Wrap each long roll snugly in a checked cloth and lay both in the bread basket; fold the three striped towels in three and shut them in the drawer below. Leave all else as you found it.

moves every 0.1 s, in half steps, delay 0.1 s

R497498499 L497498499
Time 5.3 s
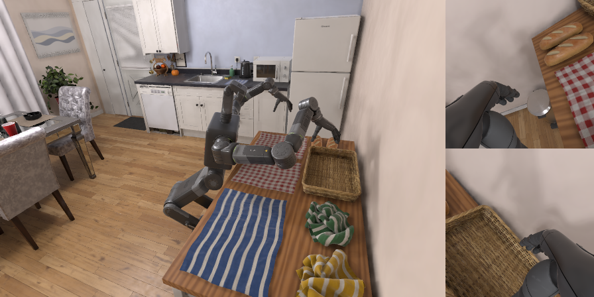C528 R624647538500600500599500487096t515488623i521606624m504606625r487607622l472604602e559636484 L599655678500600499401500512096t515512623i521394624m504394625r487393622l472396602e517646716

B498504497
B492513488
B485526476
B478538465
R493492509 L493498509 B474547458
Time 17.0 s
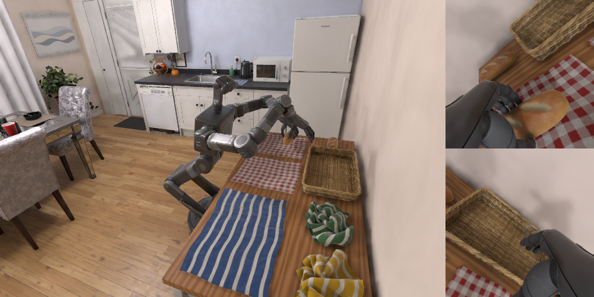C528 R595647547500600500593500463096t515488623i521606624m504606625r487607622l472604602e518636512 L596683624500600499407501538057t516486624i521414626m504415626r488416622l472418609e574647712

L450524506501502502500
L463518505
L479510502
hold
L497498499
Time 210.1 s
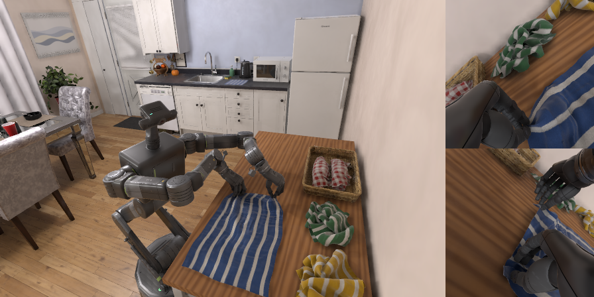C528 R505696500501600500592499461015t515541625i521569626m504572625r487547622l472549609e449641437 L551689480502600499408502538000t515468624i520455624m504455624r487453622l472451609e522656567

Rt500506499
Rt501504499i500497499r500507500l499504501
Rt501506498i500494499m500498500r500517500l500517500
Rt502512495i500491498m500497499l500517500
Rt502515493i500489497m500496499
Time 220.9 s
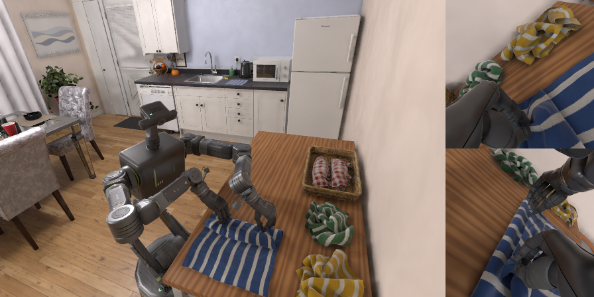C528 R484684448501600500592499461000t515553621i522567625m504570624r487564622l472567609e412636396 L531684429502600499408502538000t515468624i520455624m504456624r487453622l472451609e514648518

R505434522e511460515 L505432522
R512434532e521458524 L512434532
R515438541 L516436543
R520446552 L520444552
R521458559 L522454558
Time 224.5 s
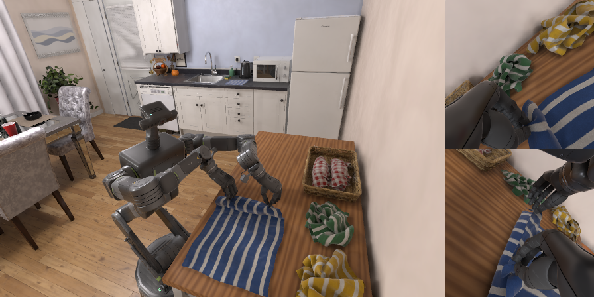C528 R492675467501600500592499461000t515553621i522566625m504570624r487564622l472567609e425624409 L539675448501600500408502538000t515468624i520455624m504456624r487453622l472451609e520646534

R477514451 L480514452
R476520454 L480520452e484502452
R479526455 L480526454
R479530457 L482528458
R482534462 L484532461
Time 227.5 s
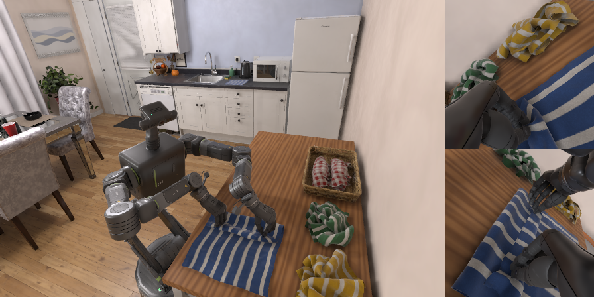C528 R484692447500600500592500462000t514544625i521551626m504550626r488547622l473549610e411635395 L531692427502600499408502538000t515468624i520455624m504455624r487453622l472451609e513654516

hold
Rt503511496i500495498m500502499r499507501l497506502 Lt501491497i500499500m500495501r499493501l498494502
R499496503t501485501i501515502m499520502r498525503l496521503 Lt500509501i501475505m499480503r498476503l496480503
R499494503t502470501i502532501m499529501r499533501l499535500 Lt500523501i501464503m500463502r499463501l501471502
Rt502467501i501530500m500530500r500531499l502531498 L501496502t500527501i500461501m500462501r499468499l502471499
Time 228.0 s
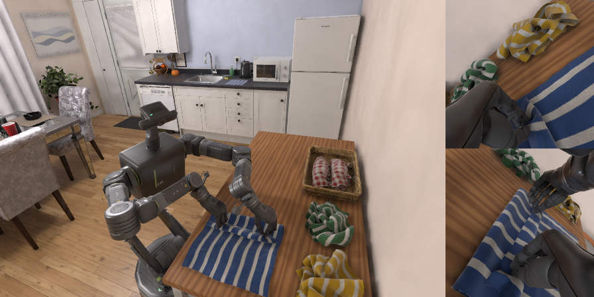C528 R484692447500600500592500462017t515535626i522565628m504568628r486569625l469569613e411635395 L531692427502600499408502538024t515475625i521436629m504436627r485431624l469432613e513654516

R496494502t500471499i498519498m500517498r501518497l503517498 Li500478498m500476499r502482497l502482498
R496494502i498510498m500510498r501510498l502509498 Li500489497m500491498r502492498l502490498
Rm500504499 Lm500498499r502497499l501494498
R499494503t500497499 L500496500i500498499
R499494503 Ll500497499
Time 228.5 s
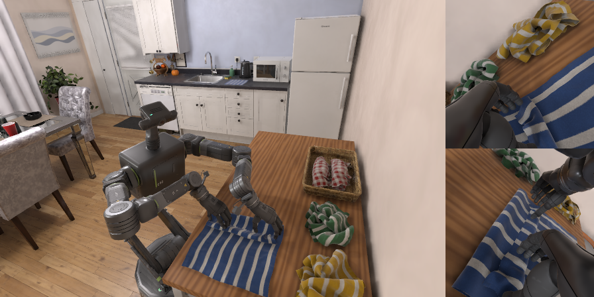C528 R483691447500600500592500462066t515506625i521587626m504587625r487588622l472590609e410634395 L532692427502600499408502538067t515494624i521413625m504412625r488412622l472411609e513653516

R499494503
R499494503
R497494503
R496494502 L501498502
L501496502
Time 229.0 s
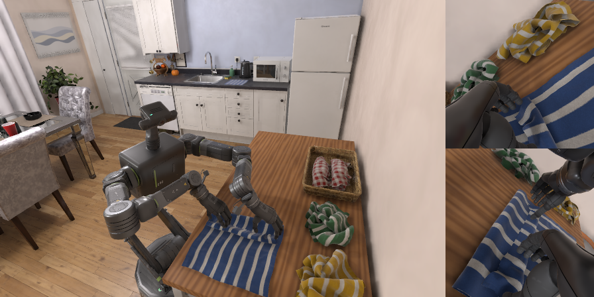C528 R483690447500600500592500462067t515506624i521588626m504587625r487588622l472590609e410634395 L532692427502600499408502538067t515494624i521412625m504412626r488412621l472410609e513653516

R498494501
R499494503
R499494503
R499496503
R499496503 L500498500
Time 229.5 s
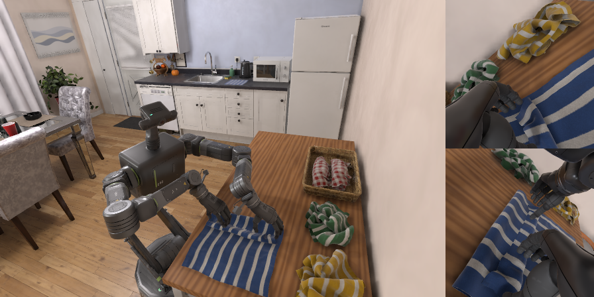C528 R483689447500600500592500462067t515506624i521588626m504587625r487588622l472590609e410633395 L532692427502600499408502538067t515494624i521412625m504412626r488412621l472410609e513653516

hold
hold
hold
R501494508 L500488504
R503488518 L501480506
R507486527 L504476509
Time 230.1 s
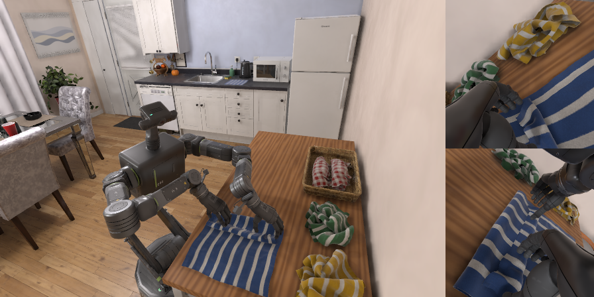C528 R484688448500600500592500462067t515506624i521588626m504587625r487588622l472590609e411633396 L532690427502600499408502538067t515494624i521412625m504412626r488412621l472410609e513653516

R510490535 L506482515
R515496539 L509490522
R515502541 L511498526
R512506538 L509506527
R508510529 L508510523
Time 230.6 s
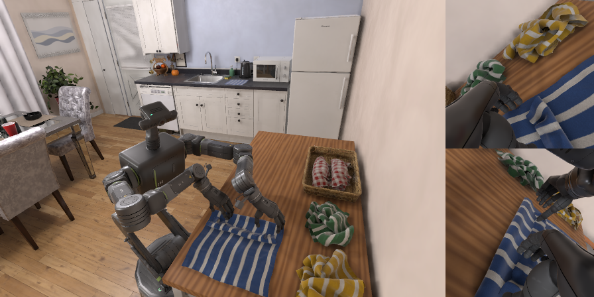C528 R487688457500600500592500462067t515506624i521588626m504587625r487588622l472590609e420632401 L535689432502600499408502538067t515494624i521412625m504412626r488412621l472410609e515653521

R504518516e515504509 L504516514
R500524504 L500520504
R497522499 L497520497
R496520500 L497516497
R497510499 L497510499
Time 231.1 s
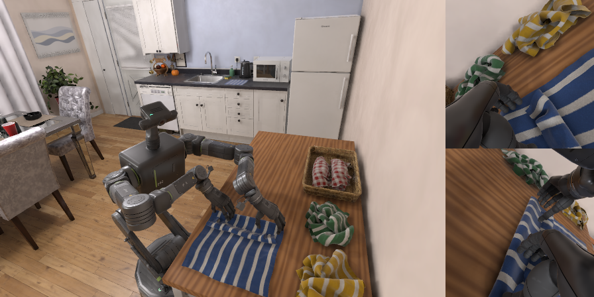C528 R488694459500600500592500462067t515506624i521588626m504587625r487588622l472590609e422634402 L535694433502600499408502538067t515494624i521412625m504412626r488412621l472410609e516655522

R498504501
hold
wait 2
R496498491 L490498498
R494500481 L482500494
R492500471 L475500487
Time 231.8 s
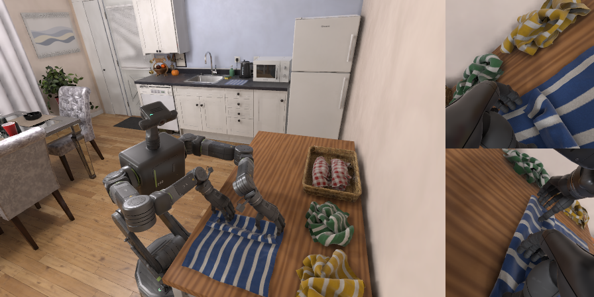C528 R487694458500600500592500461067t515506624i521588626m504587625r487588622l472590609e420635401 L535694433502600499408502538067t515494624i521412625m504412626r488412621l472410609e515656521

R488500466 L473500483
R486500462 L477500477
R484500461 L482500473e485494470
R482498462 L486498467e481492467
R481496465 L487496464e481492465
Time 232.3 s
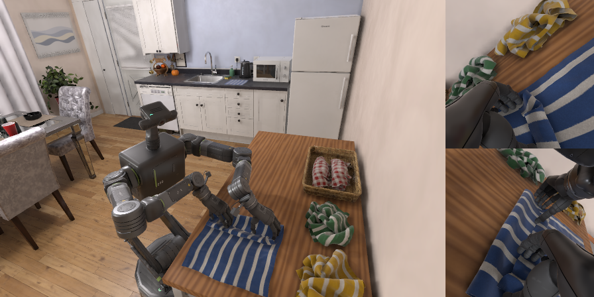C528 R484695449500600500592500462067t515506624i521588626m504587625r487588622l472590609e412636396 L529695427502600500408502538067t515494624i521412625m504412626r488412621l472410609e512655515

R481496465 L489498463
R482498464e462498483 L490498465
R482498464 L489496463
R481498465 L490496465
R481498465 L490496465
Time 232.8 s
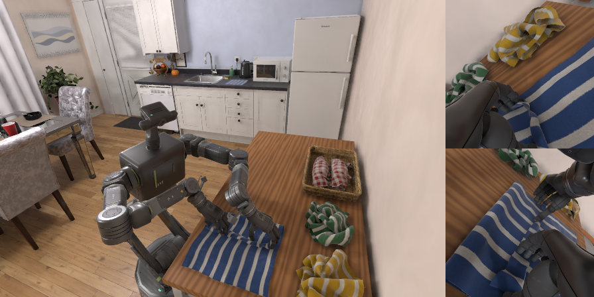C528 R480695440500600500592500462067t515506624i521588626m504587625r487588622l472590609e402637391 L527695417502600500408502538067t515494624i521412625m504412626r488412621l472410609e507654506

R481498465 L490496467
R480498463 L492496466e470486465
R478498464 L493496468e468478466
R481496465 L494496470e467482464
R482496468 L492494471
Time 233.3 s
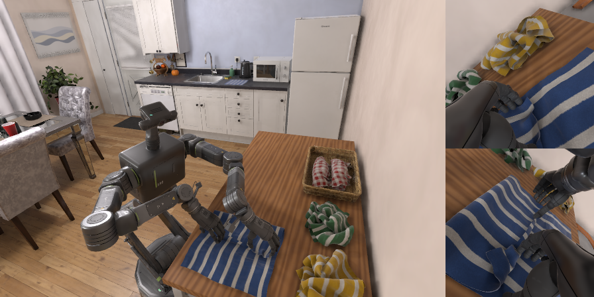C528 R475695430500600500592500462067t515506624i521588626m504587625r487588622l472590609e391638387 L525695408502600500408502538067t515494624i521412625m504412626r488412621l472410609e499651498

R486492471 L491494473t500499500
R487486475 L491486478
R491476480 L490476482
R491470484 L492470486
R493470490 L493470490
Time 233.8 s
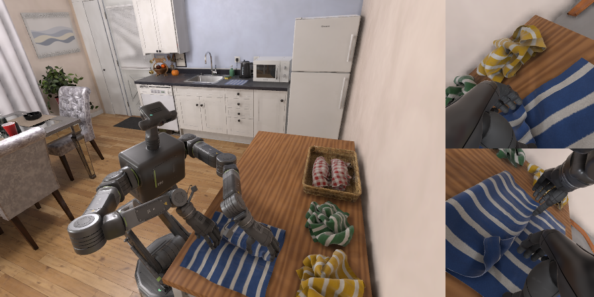C528 R472692423500600500592500462067t515506624i521588626m504587625r487588622l472590609e384638386 L523692402502600500408502538066t515494624i521412625m504412626r488412621l472410609e492648491

R495476493 L495476493
R499484498 L497484499
L498492501
hold
hold
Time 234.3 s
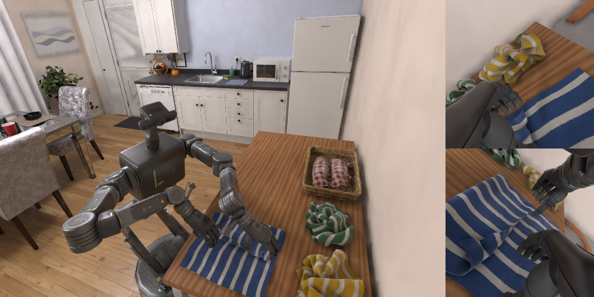C528 R471688421500600500592500462067t515506624i521588626m504587625r487588622l472590609e382637386 L522688400502600500408502538066t515494624i521412625m504412626r488412621l472410609e490647490

hold
hold
hold
L501496506
hold
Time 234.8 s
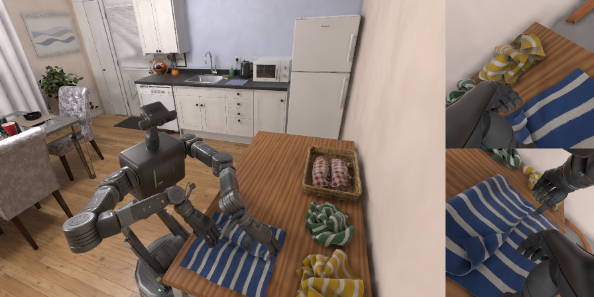C528 R471688421500600500592500462067t515506624i521588626m504587625r487588622l472590609e382637386 L522688400502600499408502538066t515494624i521412625m504412626r488412621l472410609e490647490

hold
hold
hold
hold
R504482514t500506500i500496500m500495500r500495500l500495500
R510468524t500511500i500490500m500489500r500490500l500489500e518478506
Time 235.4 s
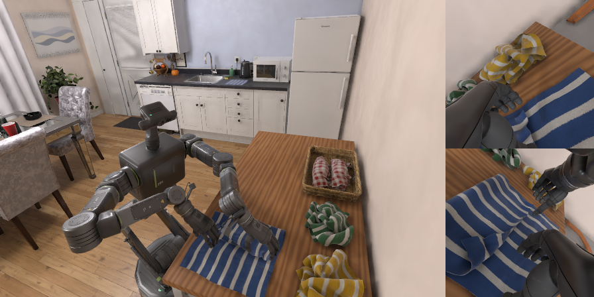C528 R471688421500600500592500462067t515506624i521588626m504587625r487588622l472590609e383636386 L522688400502600499408502538066t515494624i521412625m504412626r488412621l472410609e490647490

R518464536t500512500i500489500m500488500r500488500l500488500e536470513
R522476547t500511500i500489500m500488500r500488500l500488500
R527486558t500510500i500488500m500488500r500488500l500487500
R531494563t500509500i500488500m500495500r500489500l500495500
R533496566t500508500i500494500m500494500r500494500l500495500
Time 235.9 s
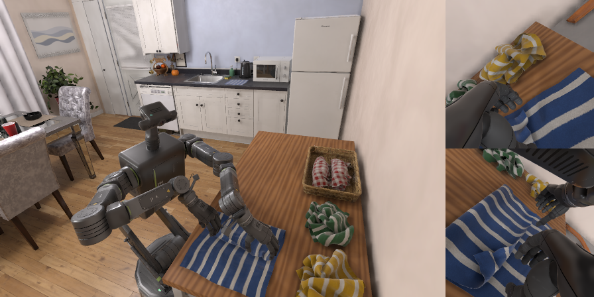C528 R476682432500600500592500462032t515522624i521570626m504569626r487570622l472570609e395630390 L522688400502600499408502538066t515494624i521412625m504412626r488412621l472410609e490647490

R532498571t500503500i500496500r500497500
R532498569t500499500m500499500e567486530
R531500567t500505499i500495499m500498499e565482535
R530512565t500502500i500500499m500499500
R527526563i500501500
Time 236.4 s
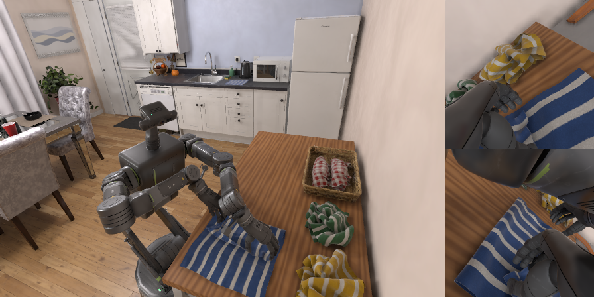C528 R485683448500600500592500462021t515528624i521563625m504565625r488565622l472568609e412627398 L522688400502600499408502538066t515494624i521412625m504412626r488412621l472410609e490647490

R519538544
R509542522
R501540506
R496534500
R495520498
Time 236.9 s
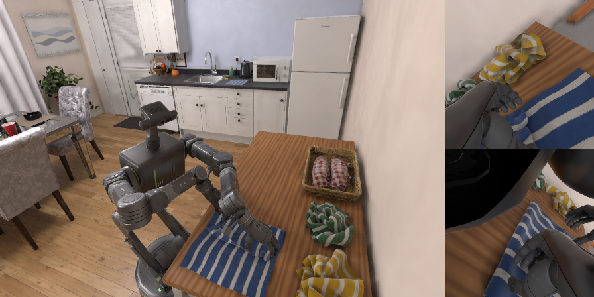C528 R488692455500600500592500461021t515529624i521565626m504565626r488565622l472568609e419632401 L522688400502600499408502538066t515494624i521412625m504412626r488412621l472410609e490647490

hold
hold
hold
R490496502
R480496500
R472496497
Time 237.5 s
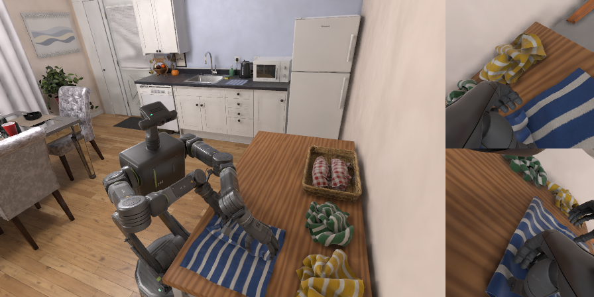C528 R486694455500600500592500462021t515529624i521565626m504565626r488565622l472568609e418633400 L522688400502600499408502538066t515494624i521412625m504412626r488412621l472410609e490647490

R470496491
R473498483e472494486
R476498475
R477498473
R479498470
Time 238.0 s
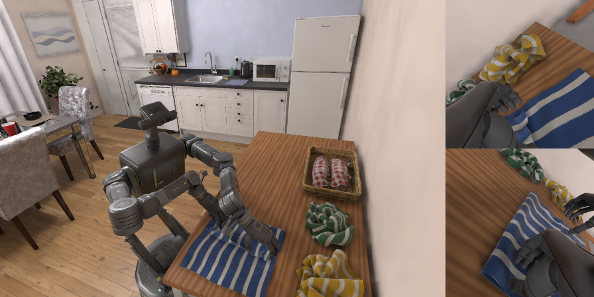C528 R480694450500600500592500462021t515529624i521565626m504565626r488565622l472568609e410633396 L522688400502600499408502538066t515494624i521412625m504412626r488412621l472410609e490647490

R480498467
R480498467
R479498470
R476498473
R474498474
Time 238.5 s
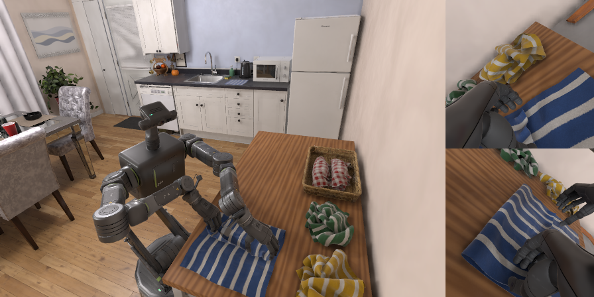C528 R475694442500600500592500462021t515529624i521565626m504565626r488565622l472568609e400634391 L522688400502600499408502538066t515494624i521412625m504412626r488412621l472410609e490647490

R475500476
R473500477
R472500475e457500490
R474498474
R476498473
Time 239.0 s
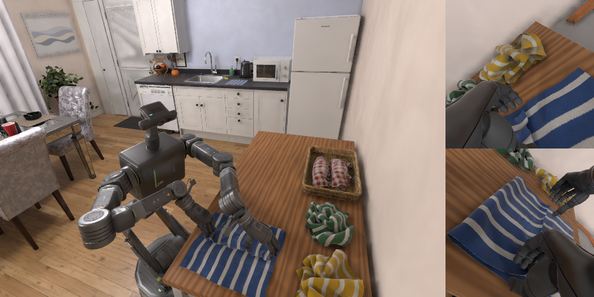C528 R468694435500600500592500462021t515529624i521565626m504565626r488565622l472568609e389635388 L522688400502600499408502538066t515494624i521412625m504412626r488412621l472410609e490647490

R477498473
R479496470
R482494473
R486490473
R492482475
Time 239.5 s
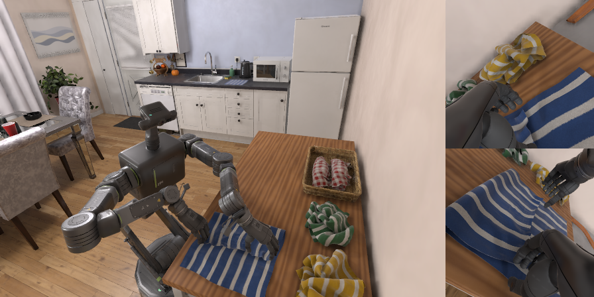C528 R463694428500600500592500462021t515529624i521565626m504565626r488565622l472568609e379637386 L522688400502600499408502538066t515494624i521412625m504412626r488412621l472410609e490647490

R496474476
R498470481
R500468485
R502472488
R503476492
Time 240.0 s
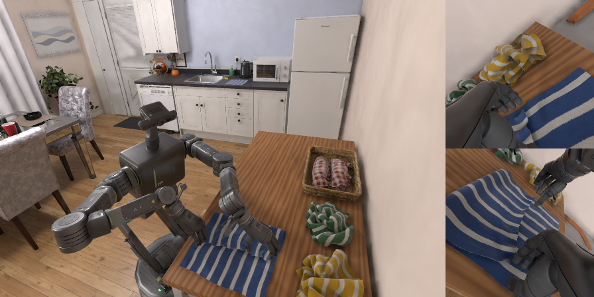C528 R462688422500600500592500462021t515529624i521565626m504565626r488565622l472568609e374635386 L522688400502600499408502538066t515494624i521412625m504412626r488412621l472410609e490647490

R503484497
hold
hold
hold
B501497500
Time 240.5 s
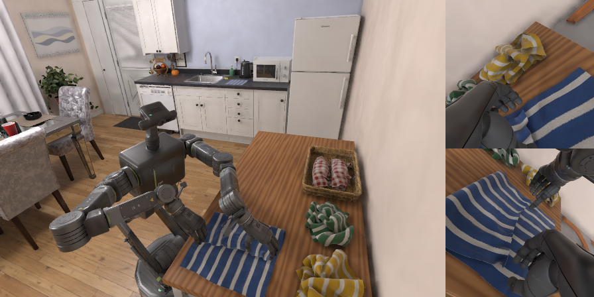C528 R463685421500600500592500462021t515529624i521565626m504565626r488565622l472568609e374635386 L522688400502600499408502538066t515494624i521412625m504412626r488412621l472410609e490647490

B504487500
B507473499
B510460499
B513452498
B514449498
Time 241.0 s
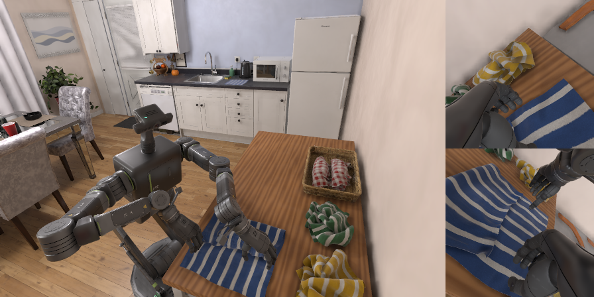C528 R456686406500600500592500461021t515529624i521565626m504565626r488565622l472568609e367635371 L515688385502600499408502539066t515494624i521412625m504412626r488412621l472410609e483647474

B513452498
B510459499
B508470499
B504484500
hold
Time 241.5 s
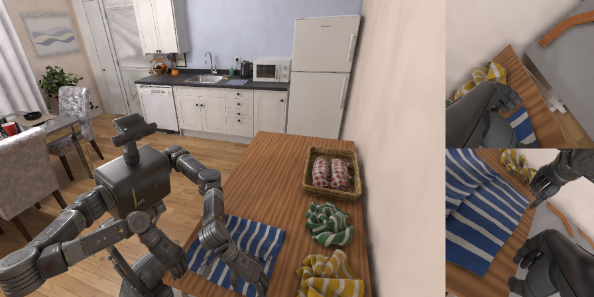C528 R448686386501600501592500461021t515529624i521565626m504565626r487565622l472568609e359634353 L507688365502600500408502539066t515494624i521412625m504412626r488412621l472410609e477647456

hold
hold
hold
hold
hold
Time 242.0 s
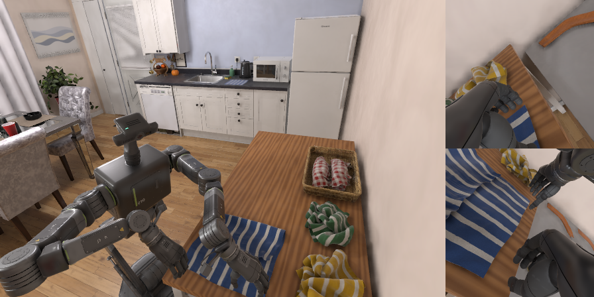C528 R448686387500600500592500461021t515529624i521565626m504565626r487565622l472568609e359635353 L507688366502600499408502539066t515494624i521412625m504412626r488412621l472410609e476647456

hold
hold
R505500507t500498500i500502500m500503500r500503500l500502500 L501500506t500498500i500503500m500503500r500503500l500504500
R509504511t500492500i500508500m500508500r500508500l500508500 L501502506t500495500i500505500m500505500r500505500l500505500
R513508516t500487500i500513500m500513500r500511500l500513500 L501504508t500499500i500501500m500501500
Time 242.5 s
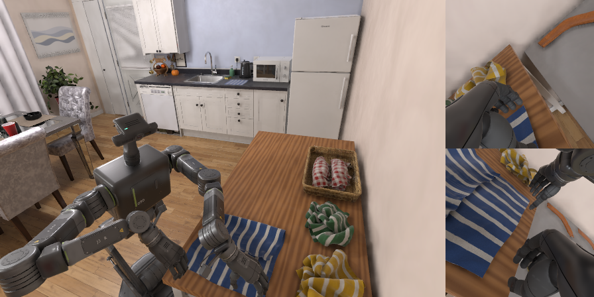C528 R449686388500600500592500461026t515526624i521568626m504568626r487569622l472570609e360635353 L508688366502600499408502539062t515492624i521415625m504415626r488414621l472414609e477647456

R517508519t500484500i500516500m500516500r500515500l501514500 L504504509t500489499i500505500m500503499
R519510520 L505504511t500499500i500502500m500502500
R520510522l500505500 L505506513t500492500i500505500m500503500
R520510522l500503500 L505506511t500503500i500499500m500501500
R519508520500498500500 L505506511i500499500
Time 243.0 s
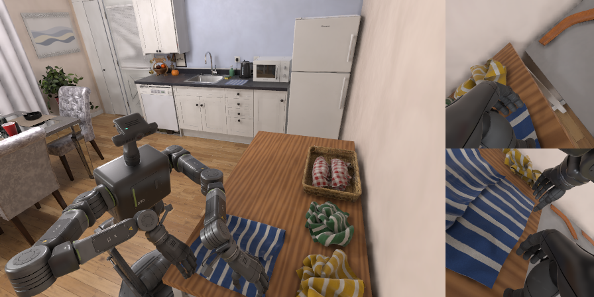C528 R454689392500600500592500461058t515511625i521583626m504584626r487583622l473585609e368635353 L509690368502600499408502539051t515485624i521419625m504418625r488417621l472415609e479648458

R519508520r500501500 L502504510
R519508520 L503504512500498500500
R518510521 L504504509
R516508517 L504504509
R513506514 L503502507
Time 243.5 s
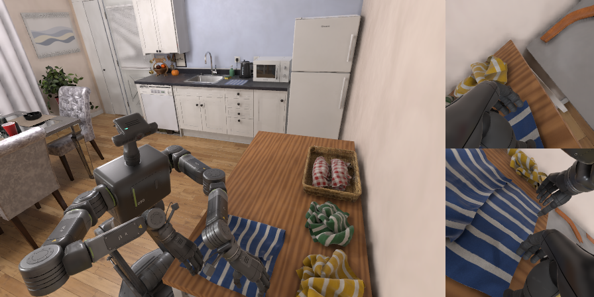C528 R458692396500600500592500462058t515510624i521583626m504584626r487584622l473586609e375636354 L510692370502600500408502538056t515489624i521418625m504418625r488417621l472415609e481649460

R509502511 L501502508
hold
R502498504 L500498504
hold
hold
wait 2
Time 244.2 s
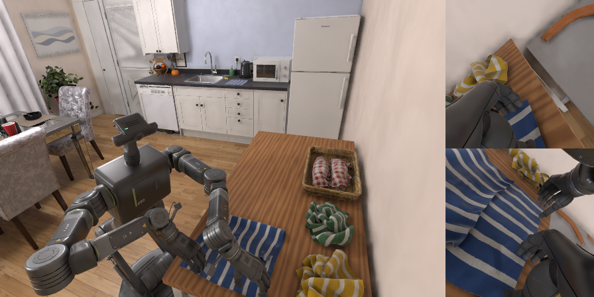C528 R460692397500600500592500462058t515510624i521583626m504584626r487584622l473586609e377636355 L510692370502600500408502538056t515489624i521418625m504418625r488417621l472415609e482650460

R499504503e501494502 L500504504
R500512500e500500500 L502510506
R500514500 L503514507
R500514500 L503514507
R501514502 L503514507
R501514502 L503512507
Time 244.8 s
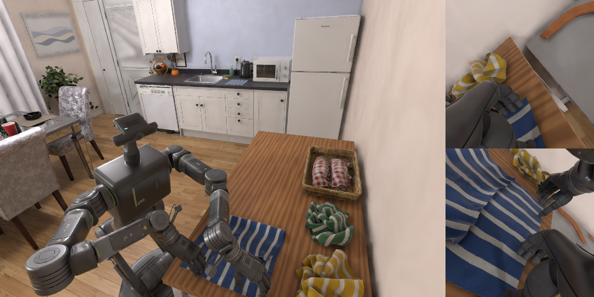C528 R460696397500600500592500462058t515510624i521583626m504584626r487584622l473586609e377637355 L511696371502600500408502538056t515489624i521418625m504418625r488417621l472415609e483652461

R501508502 L502508506
hold
hold
Rt500503500i500497500m500497500r500497500l500498500 Lt499497500i500503500m500502500r500503500l500504500
Rt500505500i500495500m500495500r500495500l500496500 L501506502500500500500t499495500i500505500m500505500r500505500l500507500
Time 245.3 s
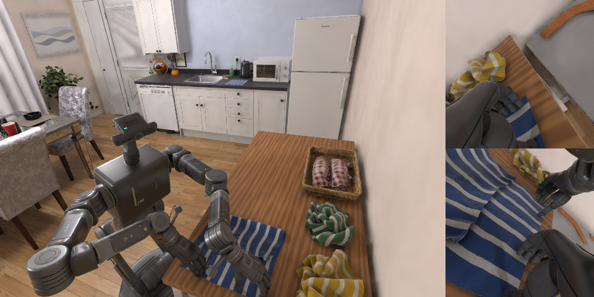C528 R460696397500600500592500462058t515510624i521583626m504583625r487584622l473586609e378637355 L511696372501600499408502538056t516489624i521418625m504418625r488417621l472415609e483652461

Li500505500r500505500
Ri500495500m500495500r500495500l500496500 L502504504i500505500m500505500r500505500l500506500
Rt500505500i500495500r500495500l500496500 Lt500495500i500505500m500505500r500505500l500507500
Ri500495500m500495500r500495500 Li500505500m500505500r500505500
Rt500505500i500494500m500495500r500494500l500496500 Lt499499500i500505500m500505500r500505500l500506500
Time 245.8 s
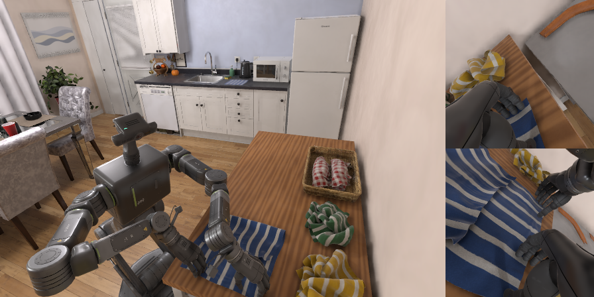C528 R460696397501600500592500462053t514511624i521577626m504580625r487576622l473580609e378637355 L511696372501600499408501538048t516488624i521425625m504425625r488425622l472426609e483652461

Rt501505500i500494500r500494500l500496500 Li500505500m500505500r500505500l501506500
R496508502498500501500t501505500i500494500m500495500r500494500 Li500505500m500505500r500505500l501506500
Rt501506500i500493499m500495500r500494500l500496500 Li500505500m500505500r500505500l500505500
Ri500492499m500495500r500494500l500496500 Li500505500m500505500r500505500l500504500
R499508503t500506500m500495500r500494500l500496500 Li500505500m500505500r500505500l500504500
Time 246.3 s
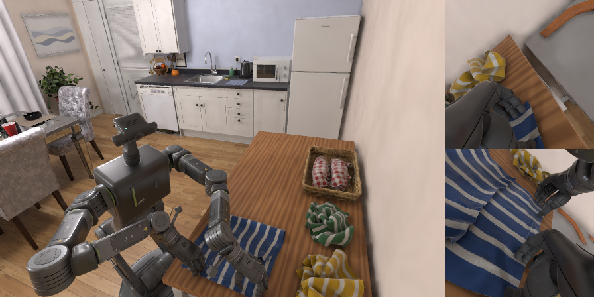C528 R460696397501600500592499462045t515514624i521573626m504574625r487567622l473574609e378637355 L511696372501600499408501538042t515489624i521432625m504433625r488432622l472434609e483652461

Rt500506500i500494500m500495500r500494500l500496500 Li500505500m500505500r500505500l500505500
Rt500506500i500495500m500495500r500494500l500495500 Li500505500m500505500r500505500l500504500
Rt500507500i500495500m500495500r500494500l500495500 Li500505500m500505500r500505500l500504500
Rt500507500i500494500m500494500r500494500l500495500 Li500506500m500505500r500505500l500504500
Rt501507500i500495500r500494500l500495500 Li500506500m500505500r500505500l500504500
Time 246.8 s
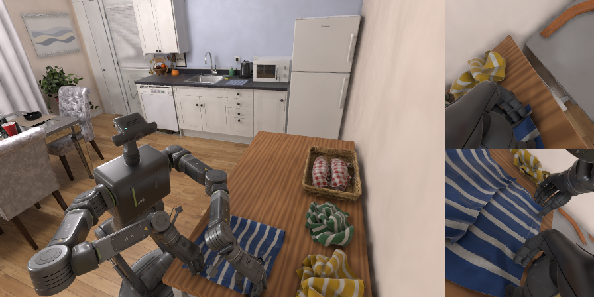C528 R460696397500600500592499462035t514517625i521564625m503571626r487558622l473567609e378637355 L511696372501600499408502538035t515489624i521439626m504440625r488440622l472441609e483652461

Rt501508500i500495500m501499500r500494499l500495500 Li500506500m500505500r500505500l500505500
Rt501508500i500494500r500494499l500494500 Li500506500m500505500r500505500l500505500
Rt501508500i500494500r500494500l500494500 Li500506500m500505500r500505500l500505500
Rt500509499i500493499l500494500 L499506503i500507499m500505500r500505500l501505500
Rt500509499i500492499l500494500 Li500507498m500505500r500505500
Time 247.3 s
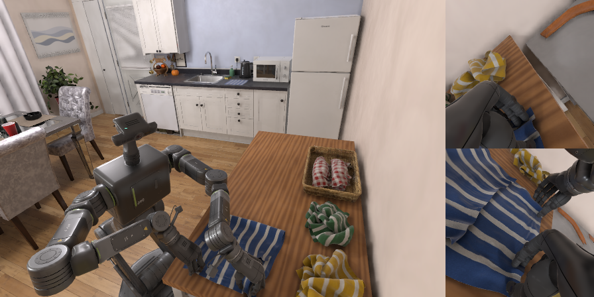C528 R460696397500600499592499462025t515523625i521557626m504570626r487549622l472558610e378637355 L511696372502600499408502538026t515488624i521447626m504448626r488448622l472448609e483652461

Rt500509499i500493499l500494500 Lt500492500i500503499m500501500r500505500
Ri499498499l500494500 Lt501485499i500504499m500501499l500501500
R495508504t501505500 Lt502478498i499506498m500502499
Rt501505500 Lt502474496i499509496m500505498
Lt502477496i499508497
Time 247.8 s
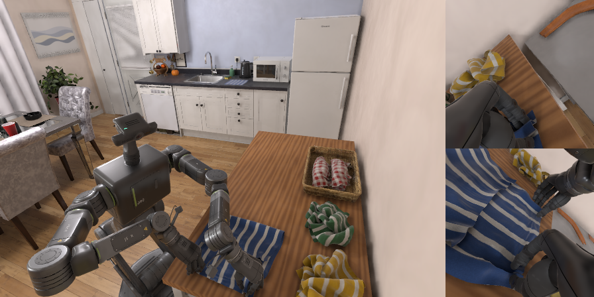C528 R460696397501600499592499462014t515534624i521555626m504570626r487547622l472550610e378637355 L510696372501600500408501539012t514481624i521456623m504452624r488453622l472451609e483652461

Rt500504500 Lt502478495m500505499
Rt500504500 Lt502481496
Rt500505500
Rt500505500 Lt502480495
Rt500505500
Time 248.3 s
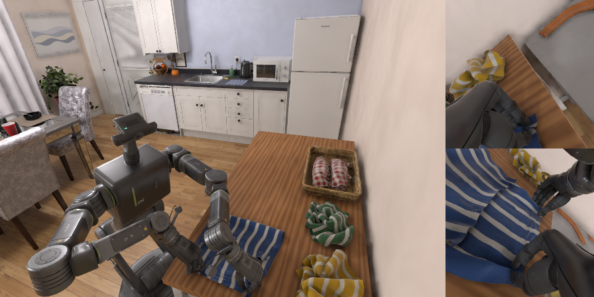C528 R460696397501600499592498462010t515538625i521556626m504571626r487547622l472549610e378637355 L510697372501600500408501539002t514475624i521458622m504457624r488453622l472451609e483652461

Rt500506500
Rt500505499i500495499m500498499r500508500l500504500
Rt501511496i500491497m500496499l500508500
Rt502517493i499487496m500494498r500506500l500507500
Rt502518492i499486495
